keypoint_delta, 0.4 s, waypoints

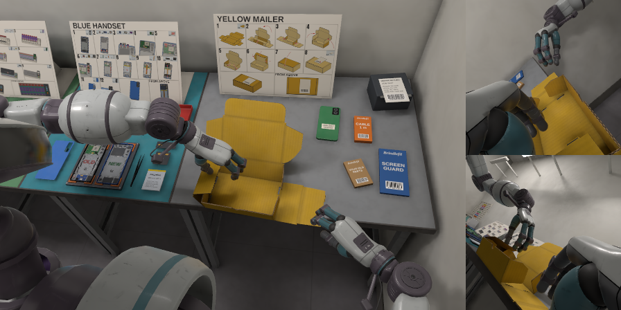R 150 939 446, -43 68 59, -40 -73 55, 28, tips 21 34 154, 30 82 155, 6 82 155. L -122 887 615, 7 99 11, -97 5 24, 56, tips 21 -20 153, 30 -95 154, 6 -97 154. Base. Camera 986, -8 79 60, 99 10 0

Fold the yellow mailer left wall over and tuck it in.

R502520496500501502499493506t500500500i500500500m500500500 L537546482490497514500501516t500501500i500499500m500499500 B500500500
